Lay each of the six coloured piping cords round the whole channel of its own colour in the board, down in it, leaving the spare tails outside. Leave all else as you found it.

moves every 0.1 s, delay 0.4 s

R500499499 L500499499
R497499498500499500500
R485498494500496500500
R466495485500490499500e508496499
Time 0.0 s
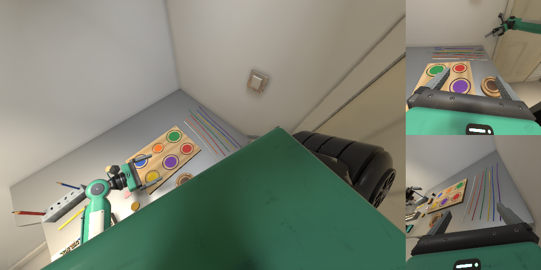C557 R558663345419538544557536574110e590638228 L447652307579532552551513415110e423652188

R447492473500484499500e515492499
R435489461500480500500e518489499
R429485449500478501500e518489499
R432482441500478502500e519488498
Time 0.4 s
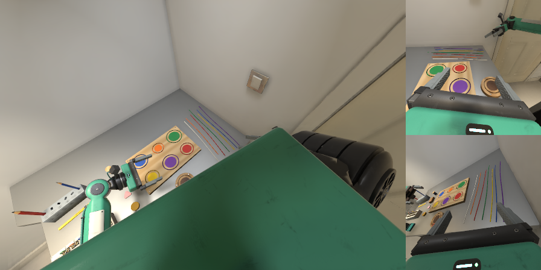C557 R553662343417538541554536577110e590638228 L447652307579532552551513415110e423652188

R443481440500480503500e517489499
R457483448499483503500e514490500
R473487463499488502500e510493501
R488492481e505497501
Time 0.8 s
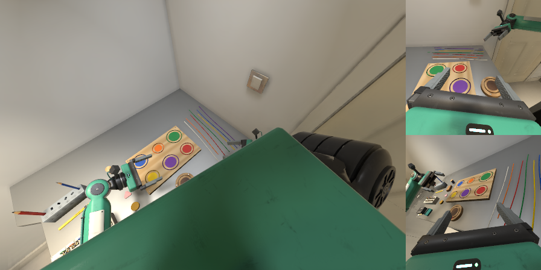C557 R523657323408538512526535590110e599633227 L447652307579532552551513415110e423652188

R497497493e502500500
Re501500501
hold
hold
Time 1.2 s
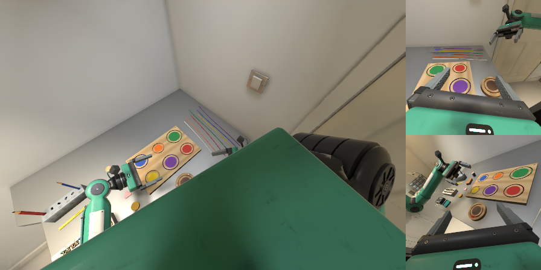C557 R510652308407535496510537592110e602630227 L447652307579532552551513415110e423652188

L500500495
L500500489
L499499484
L499499481
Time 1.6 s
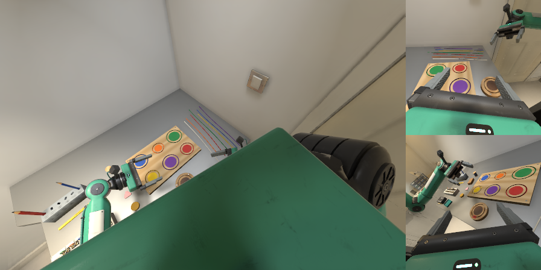C557 R509651308407535496510537592110e603630227 L447652307579532552551513415110e423652188

L500499481
L500499484
L500499490
hold
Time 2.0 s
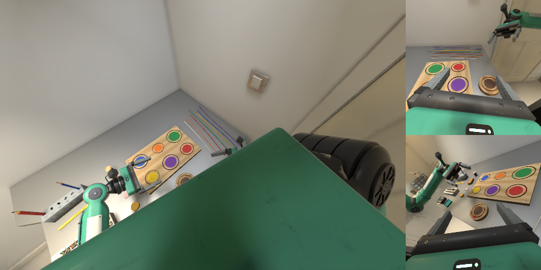C557 R509651308407535496510537592110e603630227 L446652302579532553551513415110e423651185

hold
L500500499
B498500505
B492498516
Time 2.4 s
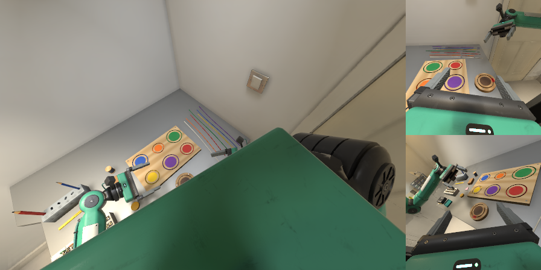C557 R509651308407535496510537592110e603630228 L446652297579532553551513415110e423650178

B484496532
B477495547
B472494559
B467492567
B465491571
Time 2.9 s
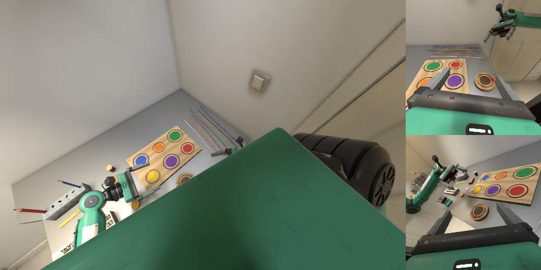C557 R510651307407535496510537592110e605630227 L446652296579532552551512415110e426650175

B465491571
B468492568
B471493560
B477495548
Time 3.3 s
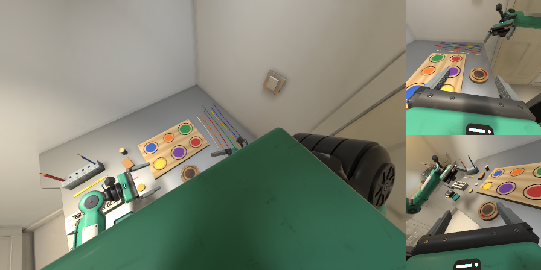C557 R510651308407535496510537592110e604630227 L446652296579532552551513415110e424650178

B484496533
B492498517
hold
hold
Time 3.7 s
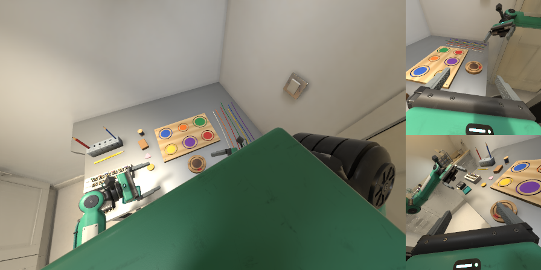C557 R509651308407535496510537593110e603630229 L446652297579532553551513415110e424650177

hold
hold
hold
hold
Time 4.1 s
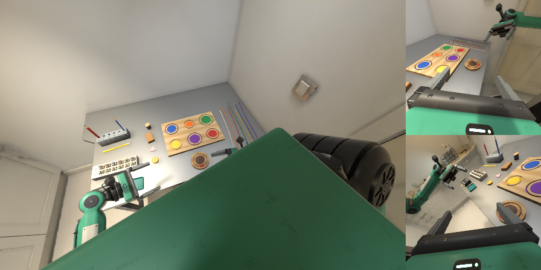C557 R509651308406535496510537593110e603630228 L446652297579532553551513415110e423650178

R501501503501501499500
R501504510502502498500e496505504
R502508519503503497500e491510508
R503512529504505495500e486515511
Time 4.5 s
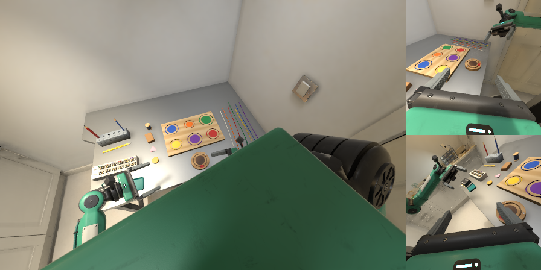C557 R509651308407535496510537592110e603630227 L446652297579532552551513415110e423650178

R505515539505507493500e483518515
R507517547506509491500e479521519
R509517555507511490500e475522522
R512516563507513490500e470524526
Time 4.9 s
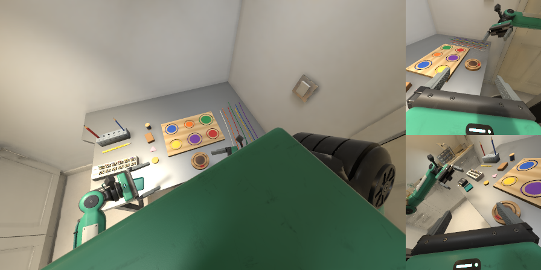C557 R510653312407538499513534593110e601632229 L446652297579532552551513415110e423650178

R514514569507515489500e466524530
R517512572507517489500e463523533
R519509574506518490500e461521536
R521507574504519490500e458519539
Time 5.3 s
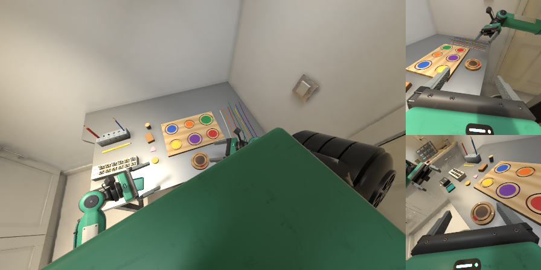C557 R513660331413548513528524593110e593640237 L446652297579532553551513415110e423650178

R522503572503520491500e456515542
R521500568502520492500e455511542
R521498564501520493500e455507542
R519497558500519494500e455504542
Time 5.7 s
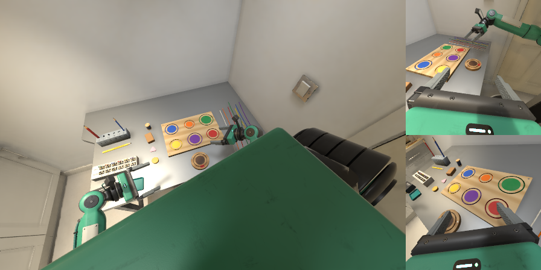C557 R520666361427557536551511586110e578650251 L446652297579532552551513415110e423650178

R516496551499518495500e457500540
R513495545498516496500e460496537
R511494539498515497500e463493535
R508494533498513498500e466492531
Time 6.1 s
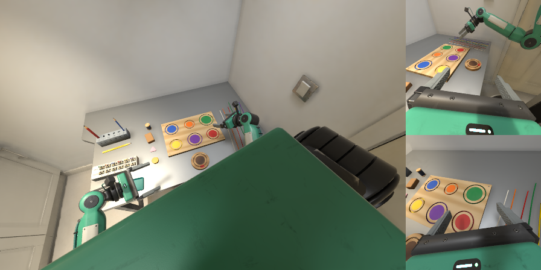C557 R529667390446563555573502569110e561655269 L446652296579532552551513415110e423650178

R505495526498511498500e471492527
R503495521498509499500e476492522
R502495516498507499500e481493518
R501495511499505499500e486494513
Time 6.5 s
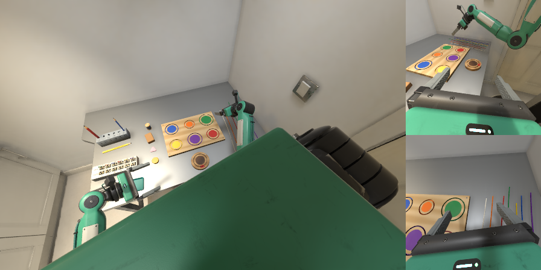C557 R535665411465568564588500548110e541653288 L446652296579532552551513415110e424650177

R501498505499503500500e491496508
R501499501
hold
hold
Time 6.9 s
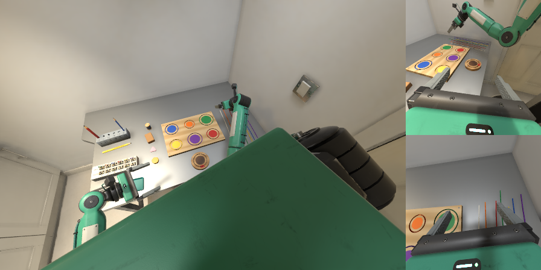C557 R536664419473570566592500539110e535650295 L446652296579532552551513415110e424650177

hold
hold
R500498499
hold
R500498498
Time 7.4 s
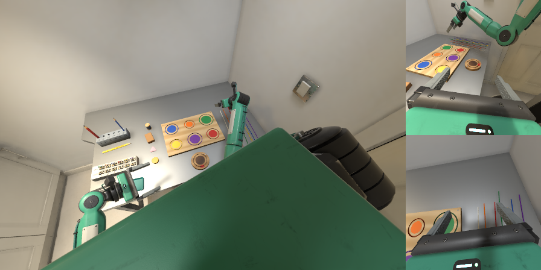C557 R537663421474571566593500536110e532649297 L446652296579532552551513415110e424650177

hold
R500499499
R500499500500500500460
R503503500500502500460
R506508501500504500460
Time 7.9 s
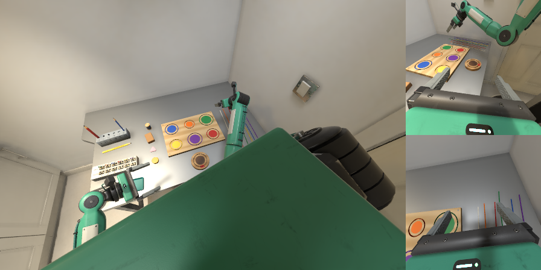C557 R536663420474571566593500536110e532649297 L446652296579532552551513415110e424650177

R508514502500505500460
R509516502501506500460
R508515502501506500476
R507511501500505500500
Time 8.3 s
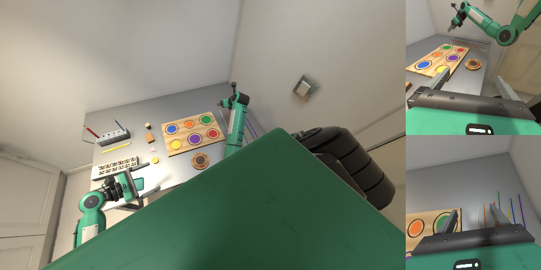C557 R537664421476571566594500534067e532649297 L446652296579532552551513415110e424650177

R504505500500503500500
hold
R500500499
hold
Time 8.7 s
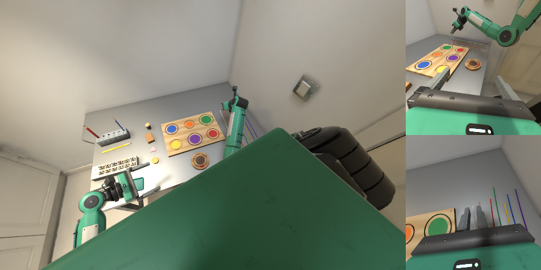C557 R540671422481570568596500527015e531649295 L446652296579532552551513415110e424650177

hold
R500502499e501504501 L500503499e500504501
R501510499e501511501 L500511499e500511501
R501517499e501518501 L501517499e500518501
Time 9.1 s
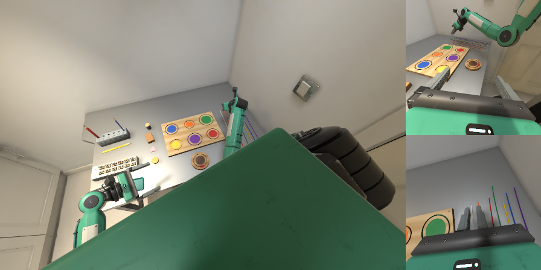C557 R541672422482571569597500525015e530649295 L446652296579532552551513415110e424650177

R500518500e500520501 L501518500e499520501
R500513500e500515501 L500513499e499516501
Re500506501 L500505499
hold
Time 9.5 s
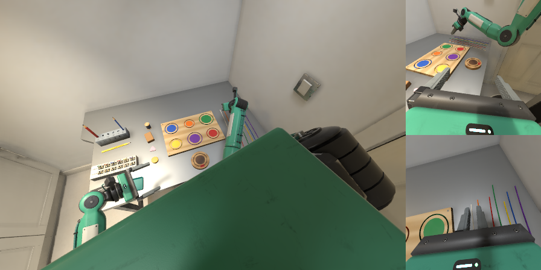C557 R541672422482571569597500525015e531649295 L446652296579532552551513415110e424649177

hold
hold
hold
R500503504
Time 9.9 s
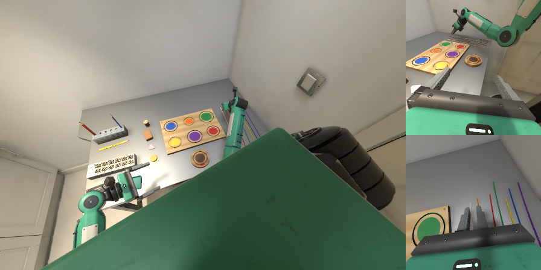C557 R541672422482570569597500525015e531650295 L446652296579532552551513415110e424650177

R500508509500501500500
R500513515
R501516519
R501516521500501499500
R501516519
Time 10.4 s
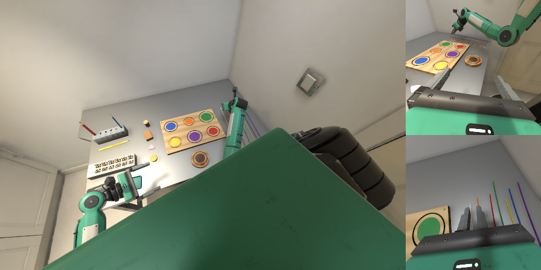C557 R541672423482571569597500525015e531649296 L446652296579532552551513415110e424650177

R500516513
R501515507
R500512502
R501508500
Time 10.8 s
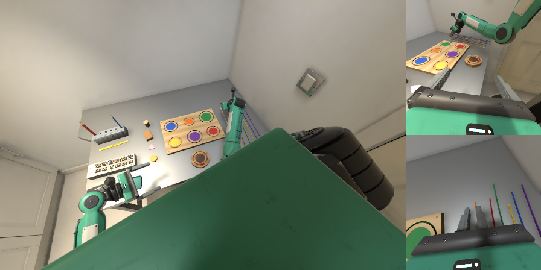C557 R541679430483571569597500524015e532647302 L446652296579532553551513415110e424650177

R500504499
R500504499499500500494
R500504499499500500500
hold
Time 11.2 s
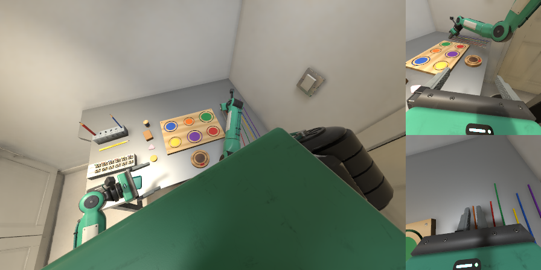C557 R541686435484571569597499524015e533646306 L446652296579532553551513415110e424650177

R502504500500500500497
hold
R504504500499501499497
hold
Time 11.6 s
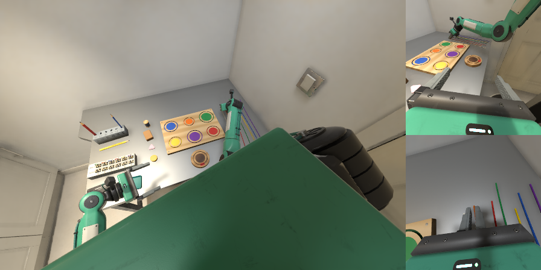C557 R541686435483571569597500524009e533646306 L446652296579532553551513415110e424650178

hold
hold
hold
R504489499500500499504e503501500
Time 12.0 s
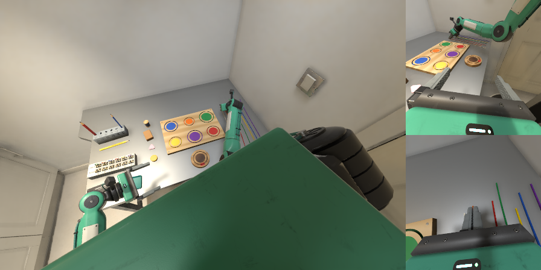C557 R540686435483570569597500524001e533646306 L446652296579532553551513415110e424650178

R504474498e502501500
R502463495502495499500
R501462491503491499500
R502462488504488498500
R502461487504488498500
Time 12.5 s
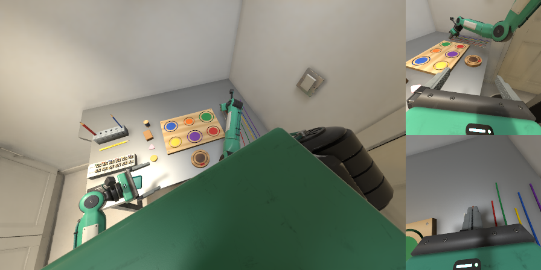C557 R541685434483571569597500524002e533646305 L446652296579532552551513415110e424650178

R501461486504488499500
R501460485504488499500
R502458485504488499500e519502501
R502457484504488499500
